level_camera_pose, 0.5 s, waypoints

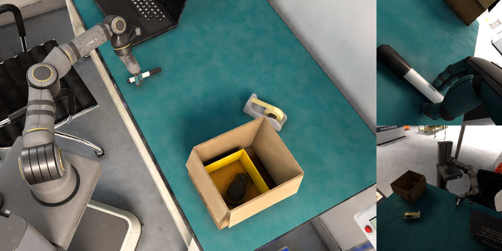R -105 1225 856, 5 100 4, 46 1 -89, 32, tips 13 17 104, 17 61 105, 3 63 105. Camera 1238, 6 88 47, 100 -7 0
R474806464505600504546501411032t500500500i500500500m500500500

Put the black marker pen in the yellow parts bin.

R474807464505600504546501411031t500500501i500500501m500499501
